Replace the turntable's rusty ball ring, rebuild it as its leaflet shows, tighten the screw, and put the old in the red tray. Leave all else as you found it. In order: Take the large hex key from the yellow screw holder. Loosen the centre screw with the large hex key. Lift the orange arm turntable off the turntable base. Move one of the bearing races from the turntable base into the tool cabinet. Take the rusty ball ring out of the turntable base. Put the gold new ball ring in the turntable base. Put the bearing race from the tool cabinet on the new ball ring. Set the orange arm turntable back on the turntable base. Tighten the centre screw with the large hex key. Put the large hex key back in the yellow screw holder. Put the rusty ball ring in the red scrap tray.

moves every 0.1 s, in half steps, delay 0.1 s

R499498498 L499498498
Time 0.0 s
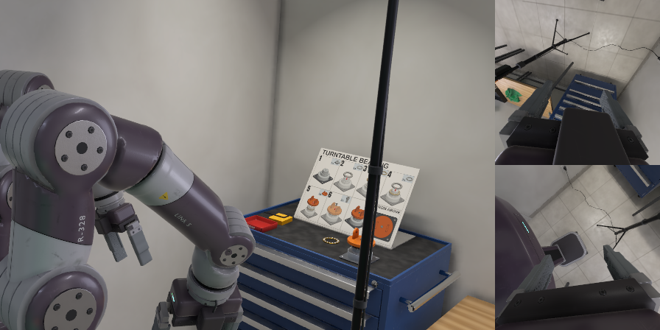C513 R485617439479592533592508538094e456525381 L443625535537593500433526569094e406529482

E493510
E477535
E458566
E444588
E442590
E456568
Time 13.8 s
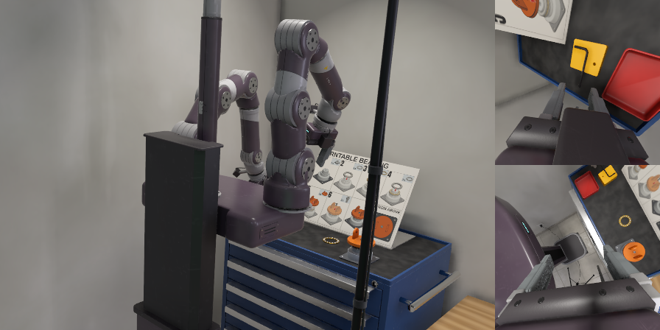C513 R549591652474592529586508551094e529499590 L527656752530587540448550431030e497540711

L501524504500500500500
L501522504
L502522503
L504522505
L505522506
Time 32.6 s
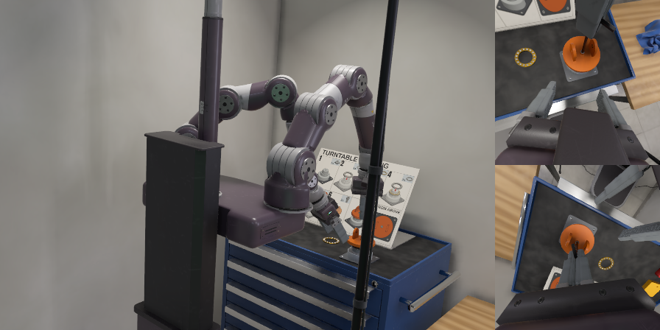C513 R602637669501600500400501500004e571527636 L580650659553582522538500407080e526537648

R493498498500376500500
R495498497500376500500
R495498497498378501500
R495498497500378500500
R495498497500376500500
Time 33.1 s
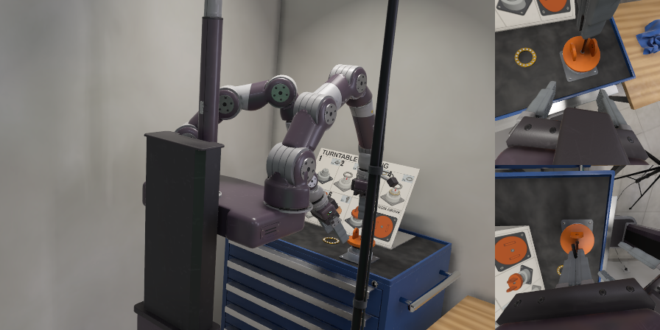C513 R602637668500600500457500410004e571526635 L580650659553582522538500407080e526537648

R498498497500378500500
R498496497498388501500
R496490498
R496484498500500500500
R496486501500560500500
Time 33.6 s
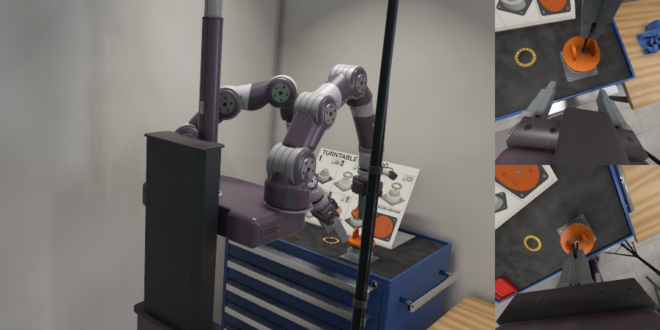C513 R602637668500600500548500412004e570526635 L580650659553582522538500407080e526537648

R496492501500600500500
R497498502499618498500
R498498504499620498500
R498498504500618500500
R498498501500620500500
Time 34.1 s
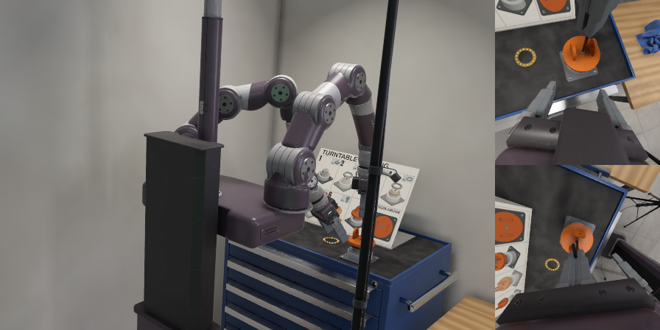C513 R601635668501600500468500405004e570525635 L579650659553582522538500407080e526537648

R498498501500620500500
R498498501500620500500
R498498501499620498500
R500498500499620498500
R500498500500620500500
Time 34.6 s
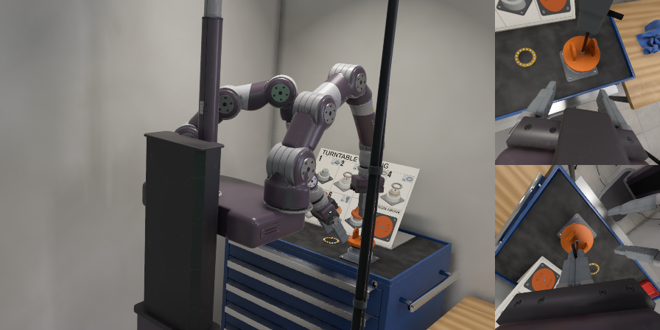C513 R602635668500600500401500485004e570526635 L579650659553582522538500407080e526537648

R499498498500620500500
R499498498500620500500
R499498498502620499500
R499496498500620497500
R498496497499620498500
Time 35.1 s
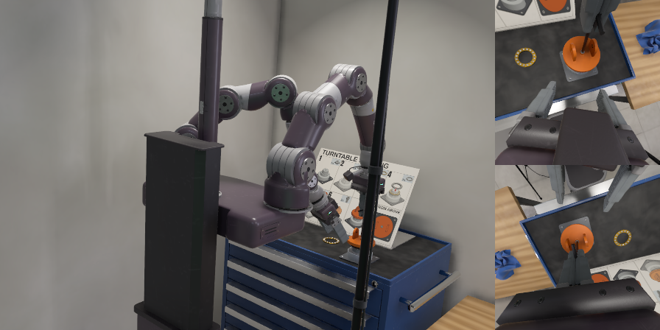C513 R602636668500600500441500581004e570526635 L580650659553582522538500407080e526537648

R498498497500620500500
R498498497500620500500
R498498497500620500500
R496498498502620499500
R496498498500618497500
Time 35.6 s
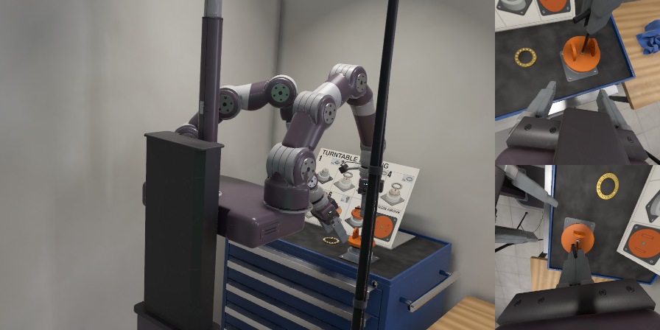C513 R603635668500600500545500589004e570526634 L580650659553582522538500407080e526537648

R494496499499618498500
R494498499500620500500
R494498499500614500500
R496498498500572500500
hold
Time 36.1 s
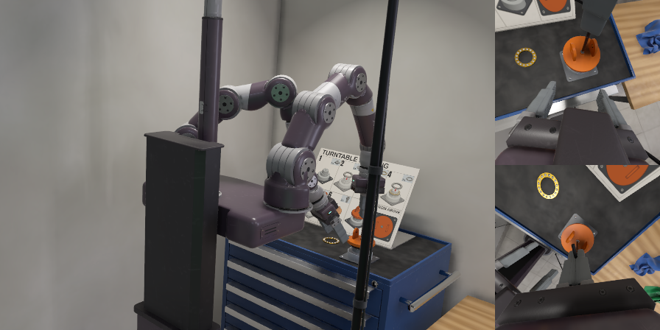C513 R602635667500600500600500504004e570526634 L579650659553582522538500407080e526537648

hold
hold
R496500501500504500500
R496504501500506500500
R496506501
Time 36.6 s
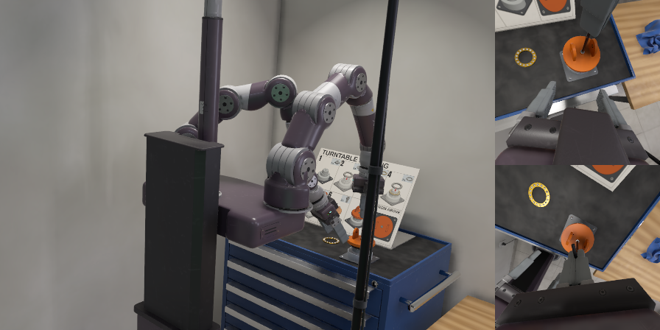C513 R602636667500600500600500490004e570526634 L579650659553582522538500407080e526537648

R497504500
R497502500
R497504500500492500500
R497502500500450500500
R498500501500406500500
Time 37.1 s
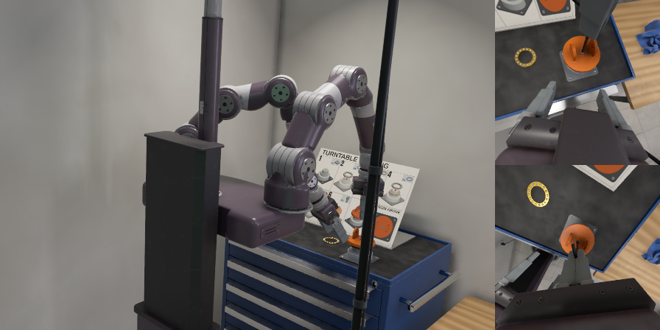C513 R602637667500600500600500495004e571527635 L579650659553582522538500407080e526537648

R498498501500382500500
R498498501500376500500
R498498501501378502500
R498498501501376502500
R497498502501378502500
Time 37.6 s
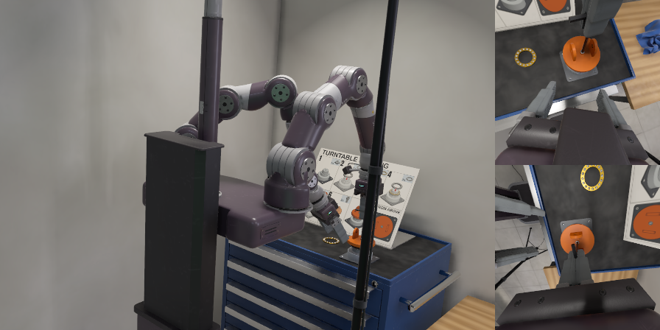C513 R603637668500600500552500585004e571527635 L580650659553582522538500407080e526537648

R495498504500376500500
R495498504500378500500
R495498504501378502500
R494498502501378502500
R494498502500376500500
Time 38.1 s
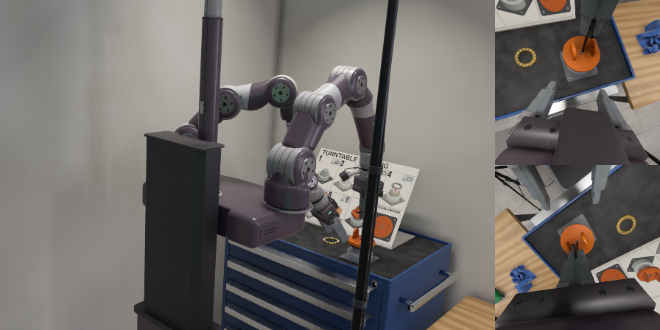C513 R603637668500600500446500584004e571527635 L580650659553582522538500407080e526537648

R494498502500378500500
R494498502500376500500
R493498501501376502500
R494498499501376502500
R494498499500378500500
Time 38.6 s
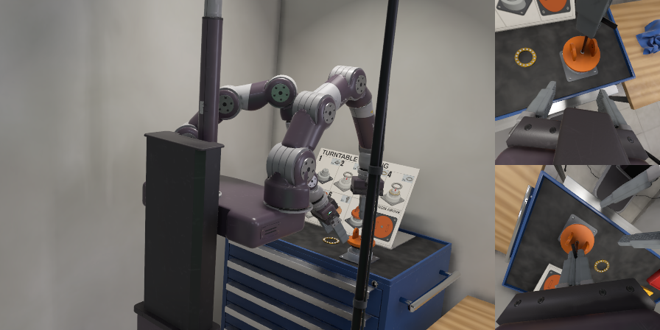C513 R602637669501600500401501488004e570527635 L580650659553582522538500407080e526537648

R494498499500376500500
R494498499500376500500
R496498498500378500500
R496498498500378500500
R496498498500376500500
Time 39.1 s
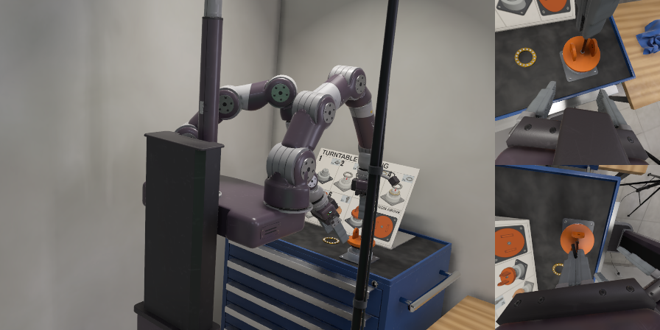C513 R602637668501600500468500405004e570527635 L579650659553582522538500407080e526537648

R496498498500376500500
R498496497501388502500
R496490498
R497484500500502500500
R496486501499560498500
